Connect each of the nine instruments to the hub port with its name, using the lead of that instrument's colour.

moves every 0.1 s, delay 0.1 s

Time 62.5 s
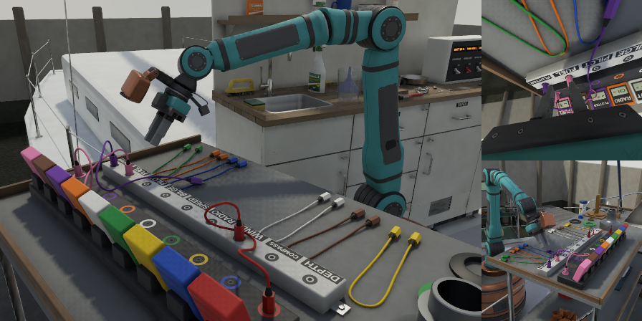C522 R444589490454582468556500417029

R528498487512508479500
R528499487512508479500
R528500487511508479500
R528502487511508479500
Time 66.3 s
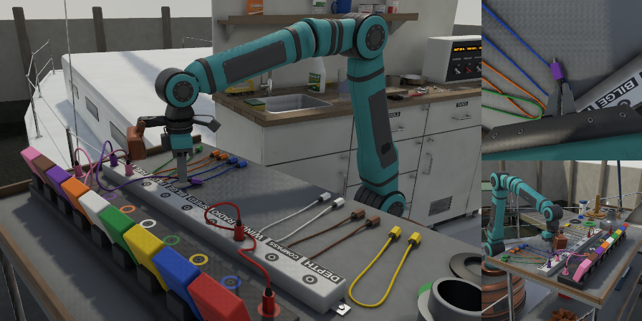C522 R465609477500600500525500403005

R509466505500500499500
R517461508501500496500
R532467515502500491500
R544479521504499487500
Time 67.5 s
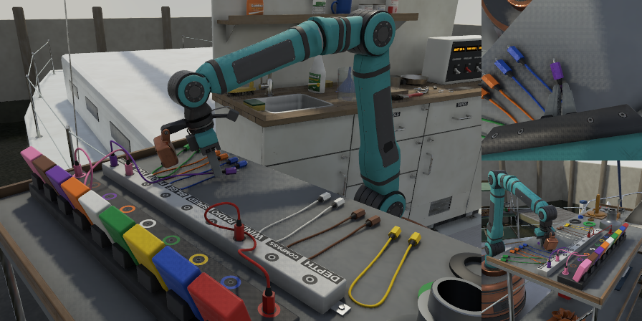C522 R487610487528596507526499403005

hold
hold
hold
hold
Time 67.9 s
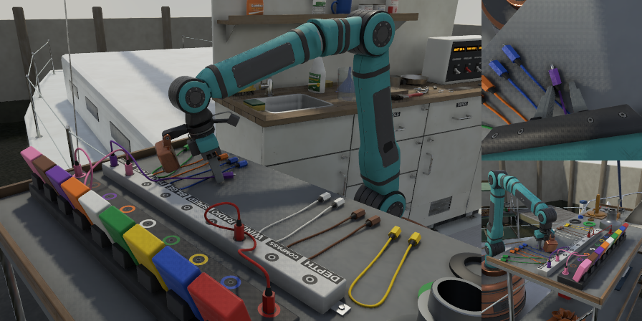C522 R487612488528596507526499403028

hold
R501498501501499497500
R501498502502498494500
R501498503503496490500
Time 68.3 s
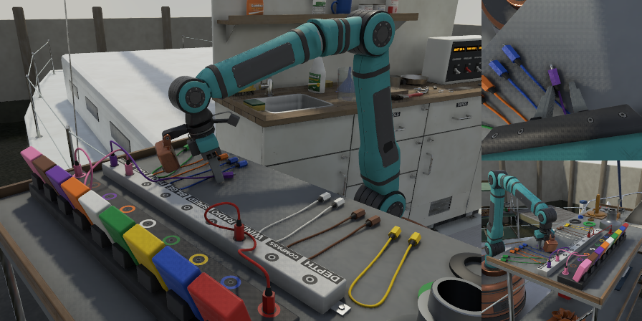C522 R487612488528596507526500403028

R501498504504496488500
R501497504504496487500
R502497505504496488500
R509498506
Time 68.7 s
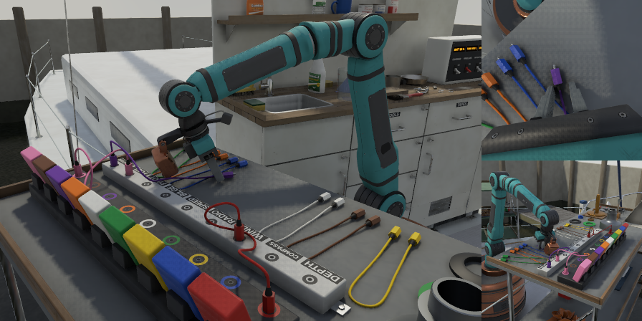C522 R487612489539591512530500405028

R515498507
R517498506
R514498504
R508499503
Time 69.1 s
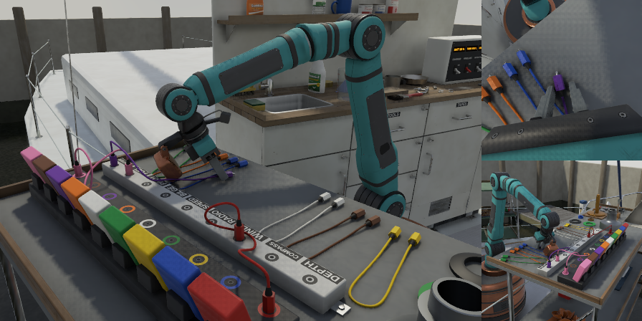C522 R491612490545588515532500405028

R505499502
hold
hold
hold
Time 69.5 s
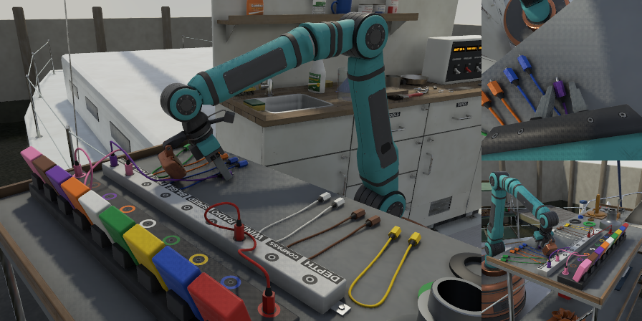C522 R492612491545588515532500405028

R501498500500500500472
hold
hold
hold
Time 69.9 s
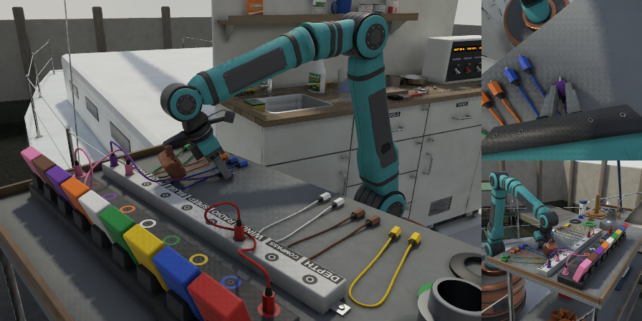C522 R492612491545588515532500405015

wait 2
R501488500
R499476499499500502500
R496466496498499507500
R493462493496498513500
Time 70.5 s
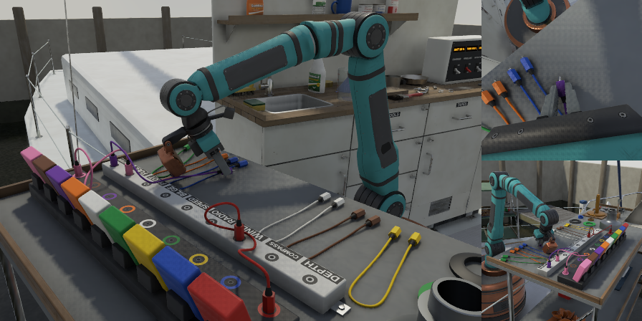C522 R492608491544588515532500405014

R489462490494498518500
R485462487492497522500
R481465484491497523500
R477467481491497524500
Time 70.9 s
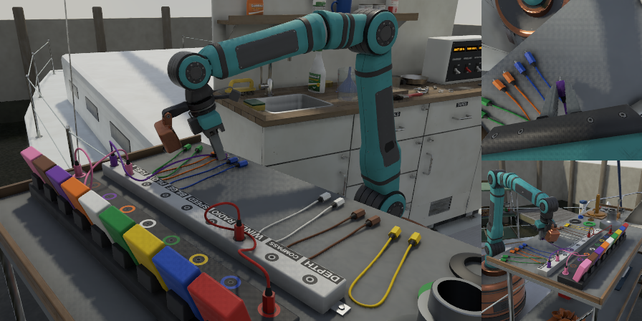C522 R488596487526596510535500406014

R475470479491498524500
R473473478491498524500
R472475477490497524500
R470478476490497523500
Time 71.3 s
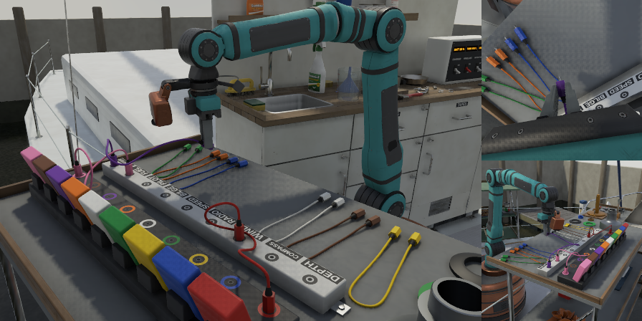C522 R480587480500600500537500407014

R469480476490497523500
R468482476490497523500
R468484476489497524500
R468486475489497524500
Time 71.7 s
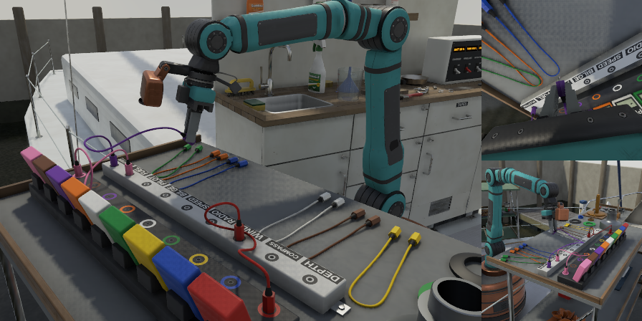C522 R469581473475596489541500409014

R467488475489497524500
R466490475489497523500
R464492475489497523500
R462495474488497523500
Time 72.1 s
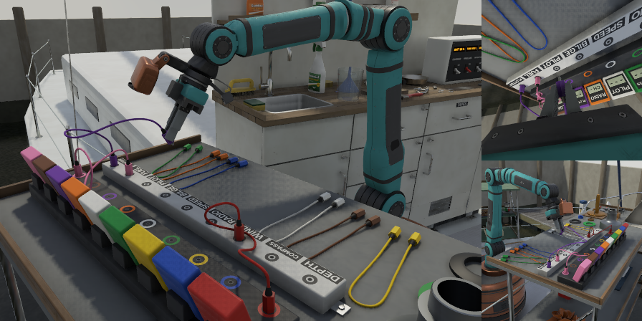C522 R458577464452585477544500410014

R456501472488497523500
R451509470489498521500
R449521470492498516500
R451531471494499511500
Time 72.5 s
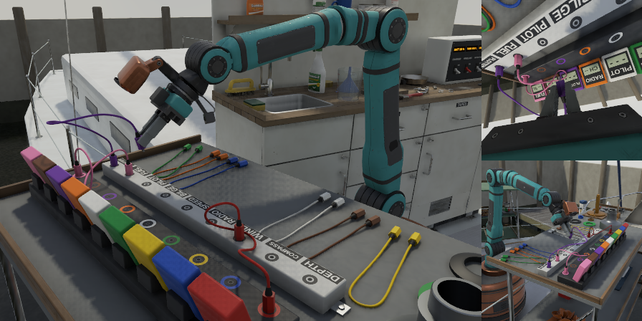C522 R444578455435568466546500411014

R460539477
R469541483498500504500
R480536489
R487528493
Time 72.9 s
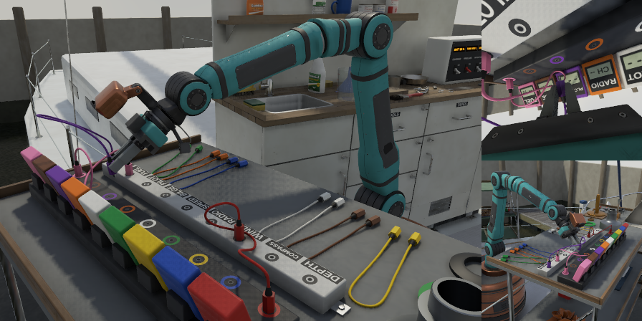C522 R431590447430561463547500412014

R494517496
R498507499
hold
hold
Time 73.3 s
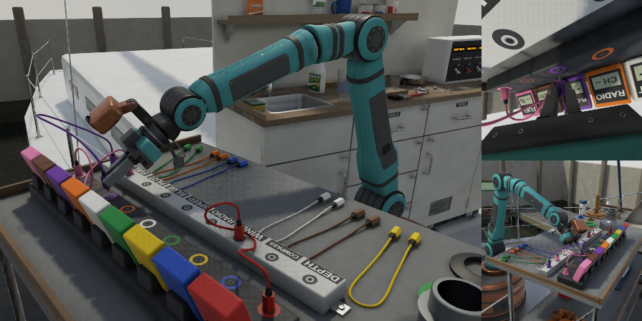C522 R428596446430561463547500412014

hold
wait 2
R501503500501500500500
R501508501502499499500
R501511501
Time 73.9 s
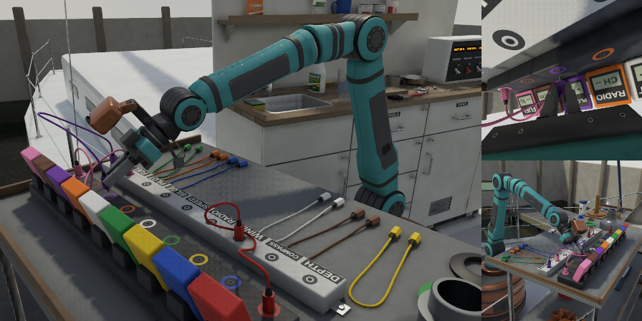C522 R428596446430561463547500412014

R502511501
R505508502
R508506504
R509505505
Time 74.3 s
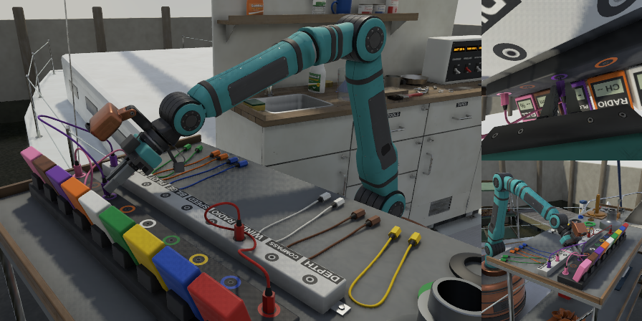C522 R428600446430562463548501412014

R508507504
R503511502
R499514499
R498515499
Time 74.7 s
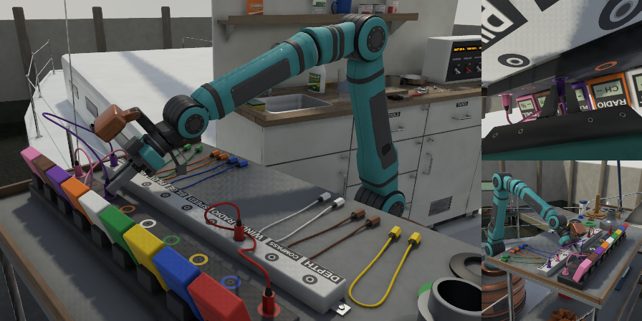C522 R429601446429560462548501412015

hold
R499504500
R500499500
R501497500
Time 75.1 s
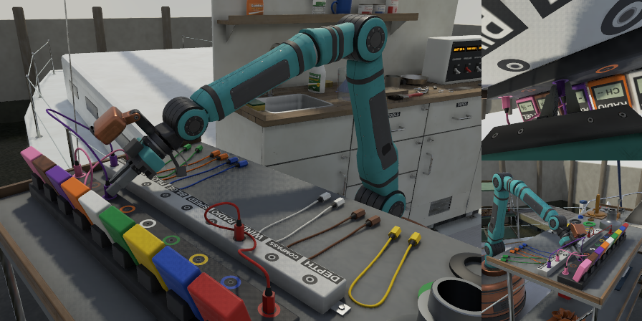C522 R429602446430560462548501412014

hold
hold
hold
R501497500500500501514
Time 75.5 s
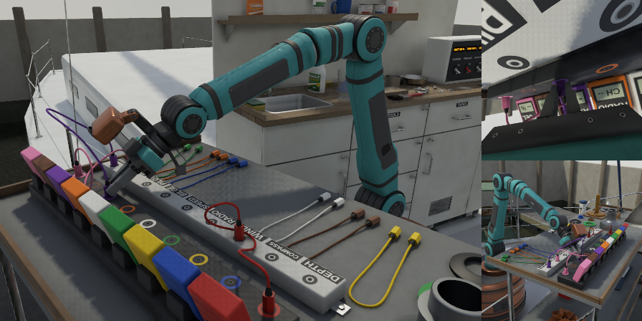C522 R429602446431562463548501412014

hold
hold
R501498501
R505494503
R511487506
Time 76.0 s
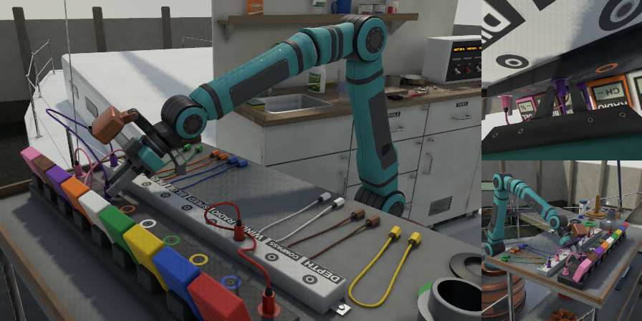C522 R429602446430562463548502412028

R520476510
R527466514
R534457518
R538452520
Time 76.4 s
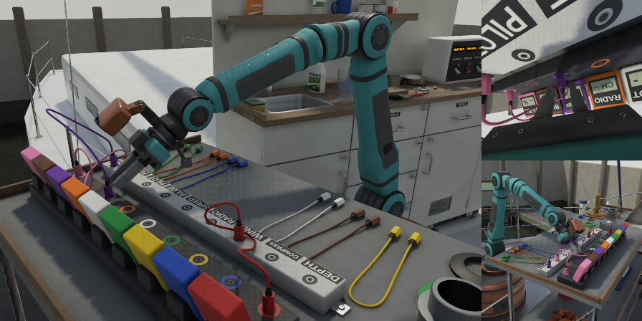C522 R433596449430561463548502412028

R542455523501500498500
R543465527503499495500
R541479531505498490500
R537492531508497485500
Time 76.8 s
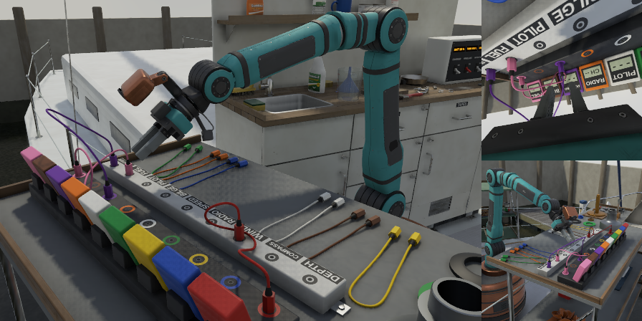C522 R446582456431563464548502412028

R533501530510496482500
R531505528511496480500
R531507528512495479500
R531507529513495479500
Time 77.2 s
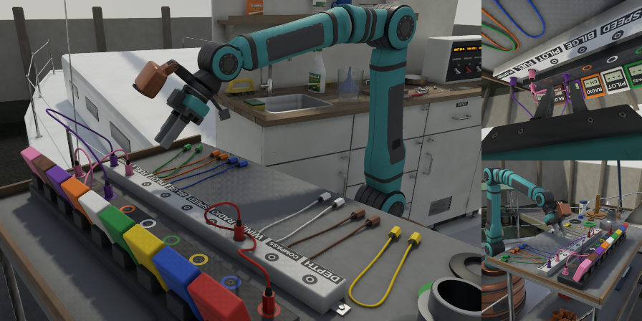C522 R457581466445577468551501414028

R530507529513495479500
R530508529513496479500
R530508529513496479500
R530508529514496479500
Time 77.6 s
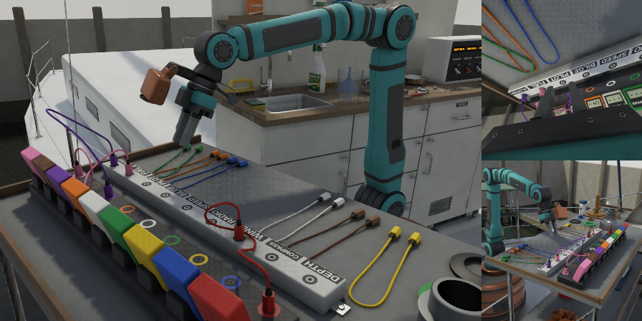C522 R466584475466591478556501417028

R530509530515495480500
R529510529515495480500
R529510529515495480500
R529510529515496480500
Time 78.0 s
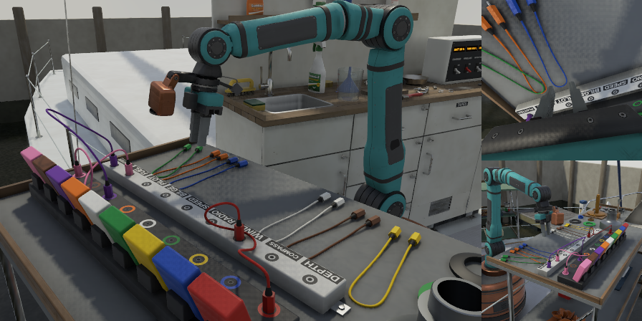C522 R476587484488599491560501420028

R529510529515496480500
R529511529516496481500
R528512528516495481500
R528513527516495482500
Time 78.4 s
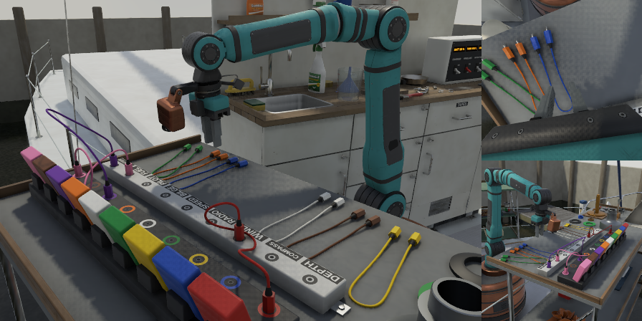C522 R485591494510599508564500423028

R526513525515496483500
R523512523514496485500
R519513520512497488500
R515513516508498491500
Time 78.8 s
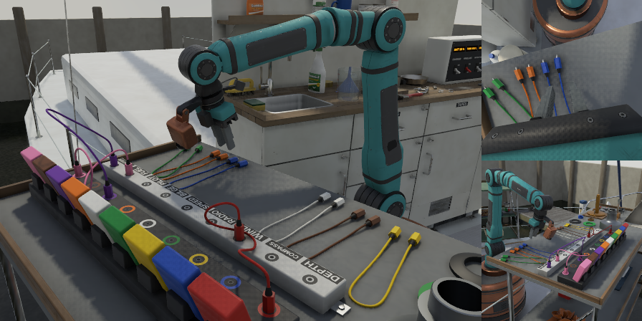C522 R493595502527593525568500427028

R511511511505499495500
R507507506
R504503503
hold
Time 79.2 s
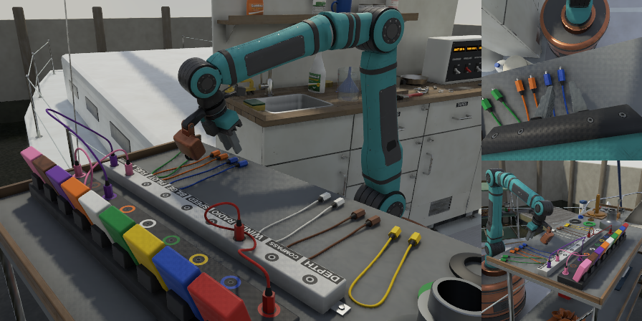C522 R497599506534588532569500428028

hold
hold
R507511506500505500500
R512523512501509500500
R515530514
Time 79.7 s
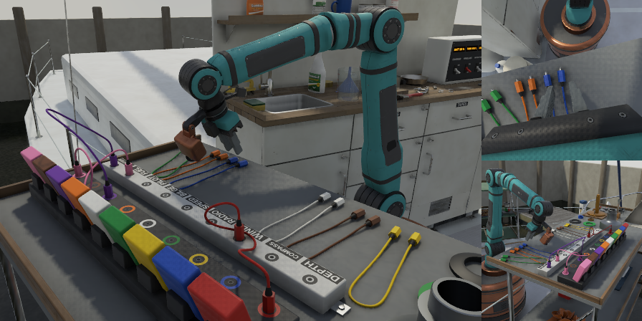C522 R497600507534588532569500427028

R514527512500505500500
R510520508500502500500
R507513506
R504507504
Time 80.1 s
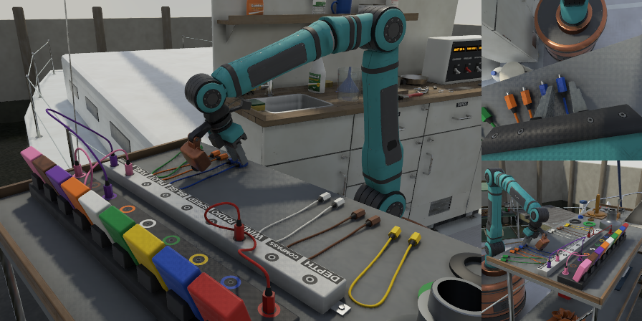C522 R501610511537588530563500422028

R503503502
hold
hold
R501499500500500500472
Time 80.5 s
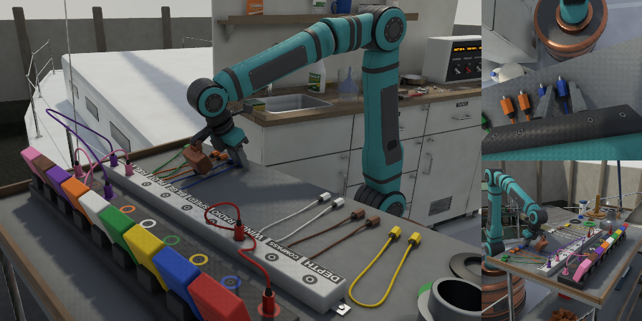C522 R502612511537588530563500422028

hold
hold
hold
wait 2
R503488499
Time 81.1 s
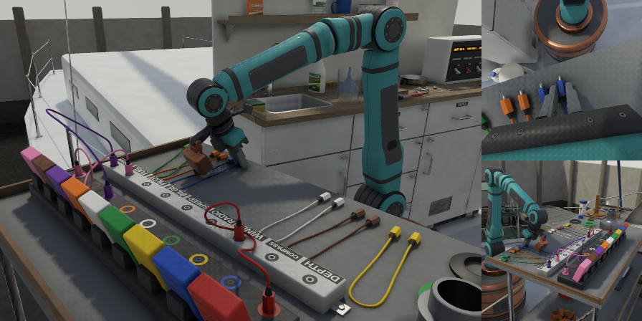C522 R502612511537588530563500422017

R506476496499500502500
R513464487496500505500
R521460478493499509500
R529461466489499512500
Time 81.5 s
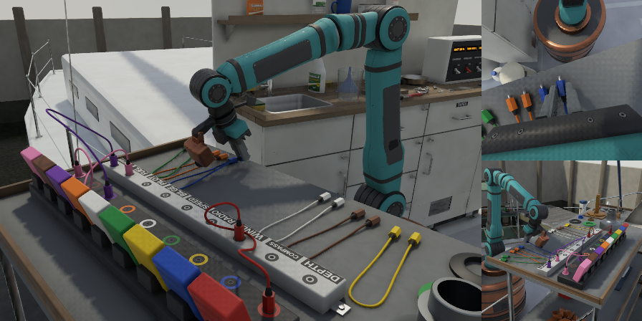C522 R504605509534590528563500422017

R536465457487499515500
R539471449486499517500
R541476444485499517500
R541481441485499517500
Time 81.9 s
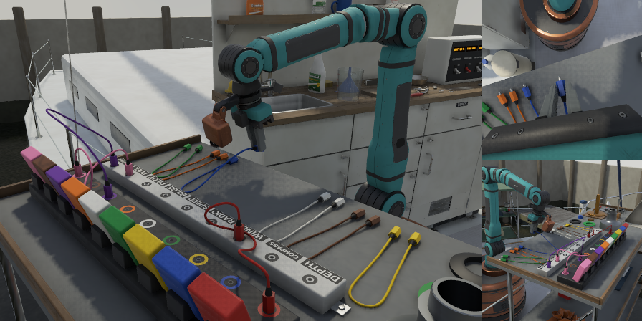C522 R515594495518597516564501423017

R540485439484499517500
R538488436484499517500
R536489434484499518500
R532490432484499517500
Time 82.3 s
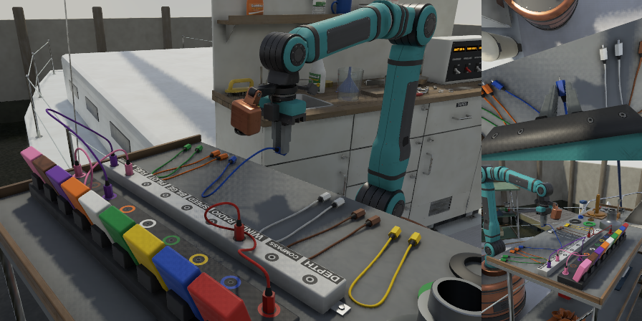C522 R527589475499600500565501424017

R529491430484499517500
R524491428483498517500
R520492427483498518500
R515492425483498518500
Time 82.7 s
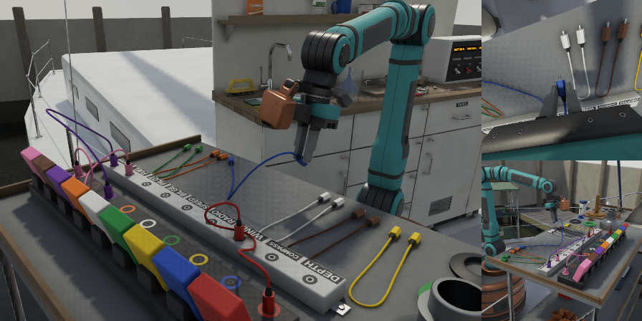C522 R536586453480597483566501425017

R512493424483498518500
R508494423483498518500
R504495423483498518500
R499496422483498517500
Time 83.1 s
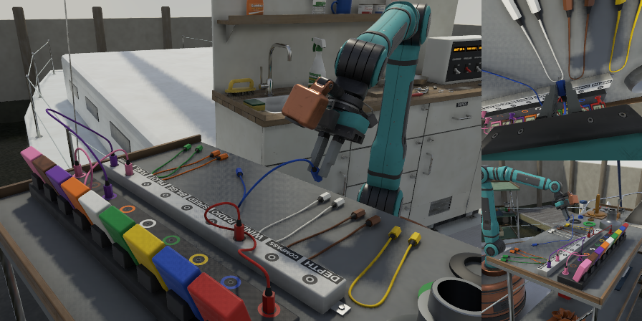C522 R540584428462586466567501426017

R496497422483498517500
R492498423483498517500
R489500424483499518500
R484505426483498517500
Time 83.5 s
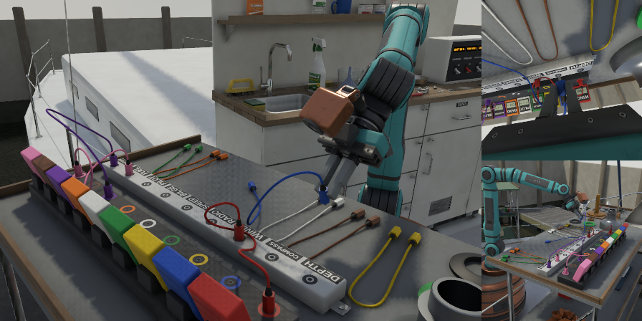C522 R538583404448570452568500427017

R481511430484498516500
R481520442487498513500
R482527456491499509500
R486530473495499505500
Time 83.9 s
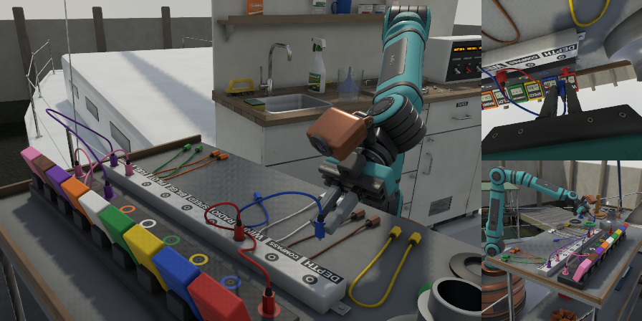C522 R533587382438552441569500428017

R490527485
R495518495
R498509499
hold
